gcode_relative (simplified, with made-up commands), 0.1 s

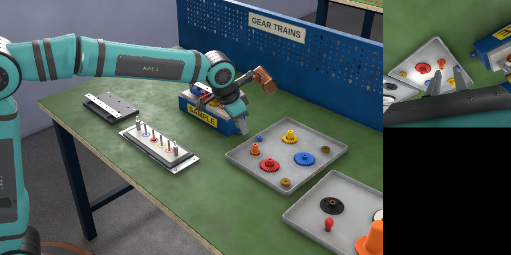R 561 -519 99, 25 -25 -94, 71 70 0, 29. Camera -459 -861 834, 74 37 -56, 42 -91 -5

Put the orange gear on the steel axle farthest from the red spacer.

G91 G1 X1.1 Y-5.8 Z-11.3 A0.0 B0.0 C-0.2 S28.6
